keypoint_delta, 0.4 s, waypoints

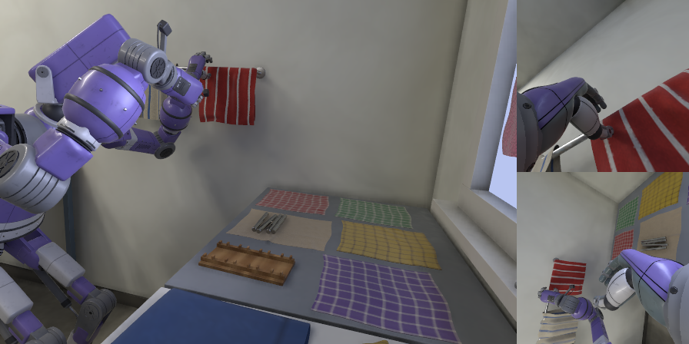R -195 -29 884, -33 -4 94, 82 48 31, 30, tips 15 24 124, 20 69 125, 4 69 125, -12 70 121. L -209 -116 1415, 28 0 96, 0 100 0, 38, tips 15 -20 125, 21 -73 125, 4 -73 125, -12 -74 122. Base. Camera 1157, 1 21 98, 100 -6 0

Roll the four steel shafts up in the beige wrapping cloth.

R500500500496498499504502501t500500500 L507501525499494501499503501t500498500i500501500m500502500r500502500
